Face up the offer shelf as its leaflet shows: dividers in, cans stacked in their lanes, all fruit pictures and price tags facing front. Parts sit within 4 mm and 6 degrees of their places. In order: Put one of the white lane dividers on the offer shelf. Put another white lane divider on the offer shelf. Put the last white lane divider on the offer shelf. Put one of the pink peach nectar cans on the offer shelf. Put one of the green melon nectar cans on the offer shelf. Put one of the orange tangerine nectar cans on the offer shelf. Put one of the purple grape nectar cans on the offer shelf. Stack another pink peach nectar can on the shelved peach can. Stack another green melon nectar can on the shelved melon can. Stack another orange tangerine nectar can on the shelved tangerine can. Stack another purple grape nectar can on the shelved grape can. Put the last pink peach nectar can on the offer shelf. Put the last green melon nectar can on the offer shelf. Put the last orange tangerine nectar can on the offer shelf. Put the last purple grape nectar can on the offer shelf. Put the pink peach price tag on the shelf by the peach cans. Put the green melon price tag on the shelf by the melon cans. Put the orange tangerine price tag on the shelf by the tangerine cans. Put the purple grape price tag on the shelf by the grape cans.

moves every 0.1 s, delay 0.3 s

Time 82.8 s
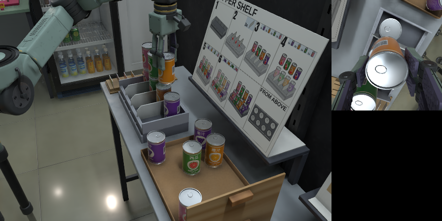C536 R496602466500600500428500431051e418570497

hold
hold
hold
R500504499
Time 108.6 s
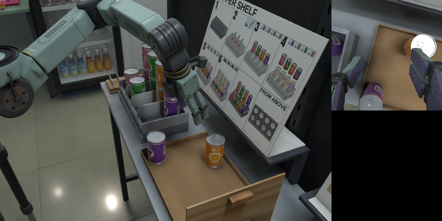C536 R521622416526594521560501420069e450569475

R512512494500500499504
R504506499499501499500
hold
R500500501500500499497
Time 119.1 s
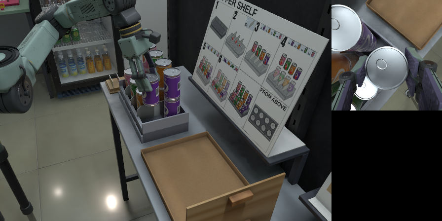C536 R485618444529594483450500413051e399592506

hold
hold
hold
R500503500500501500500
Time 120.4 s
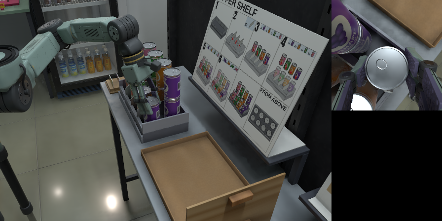C536 R486633444529594482448500415053e398599507

hold
R500483500
R500464500500501500500
R500447500500503500500
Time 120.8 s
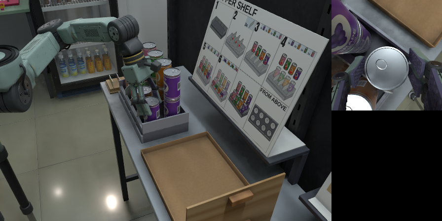C536 R485633444529594482448500415063e398599507

R500441500500506500500
R499444502500507500500
R496457506500507501493
R487477521500507501500
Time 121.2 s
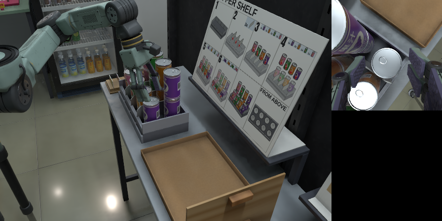C536 R485613444528594481444500417063e400589506

R479496536500508501486
R473512548500509500500e457519505
R470520552501510500490e448519503
R467524554501511501500e445514499
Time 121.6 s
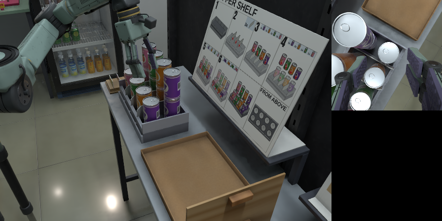C536 R479603455525594478435500424049e396588506

R468525554501512501489e450510496
R468525554501512501500e452502492
R468525553501511501490e460502491
R467525555501511501500e462497489
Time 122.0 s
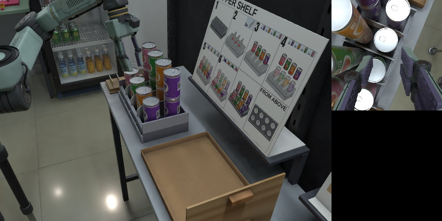C536 R466613477521594475423500436035e375594505

R469524554501511501489e470496490
R469524553501510501500e476497491
R469526553501510500489e481496492
R470530551502509500500
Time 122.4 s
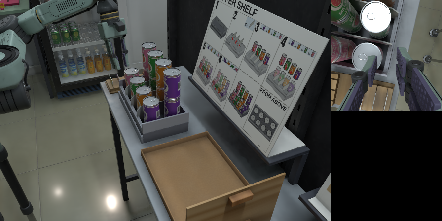C536 R454622497517595472415500448025e359594501

R474532545502508500500e490504496
R483532529501505501500e493501497
R492527515501503501500e497502499
R498516505e499503500
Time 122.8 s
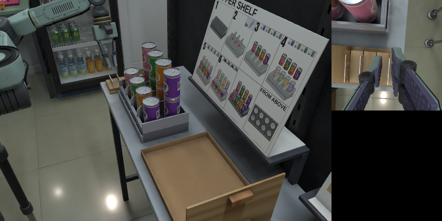C536 R441634517513595471409500459014e353596499

R500506501e500501500
hold
hold
R513493505
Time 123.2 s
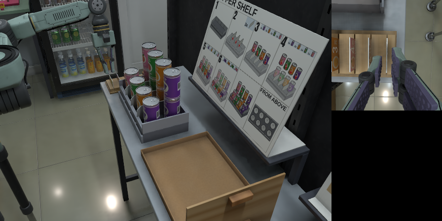C536 R439641521512595471408500462014e352596498

R526487511
R534487514500501500500
R533494513
R522506508
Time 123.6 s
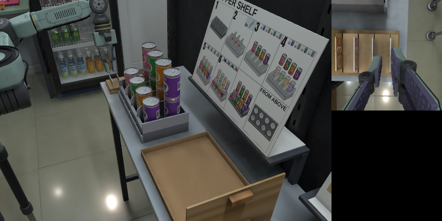C536 R444639523512595471408500462014e357595500

R510515504
R503514502
hold
R500500499501501500500
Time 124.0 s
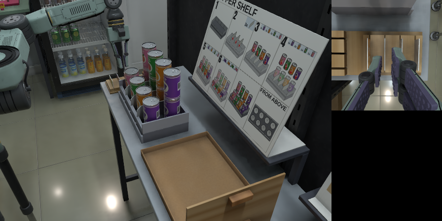C536 R453640527511595471407499462014e367595504

hold
hold
R500508500
R501515500500499499500
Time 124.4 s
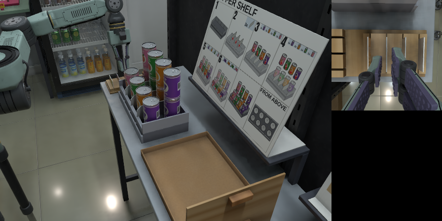C536 R453641527511595471407500463014e367595504

R500517500
R500513500500500500486
R500508500
R500505500
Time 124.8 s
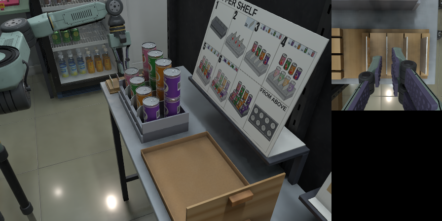C536 R453646527512595471407500462014e366598504

hold
hold
R499487499
R496473496
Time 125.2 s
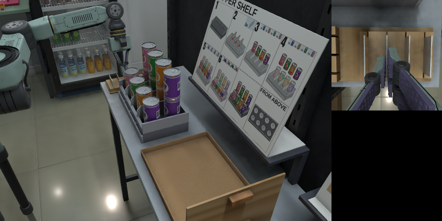C536 R453648527511595471407500463001e366599504

R484467486500500498500
R473471474501500497500
R470479462501500497500
R477485454500500497500
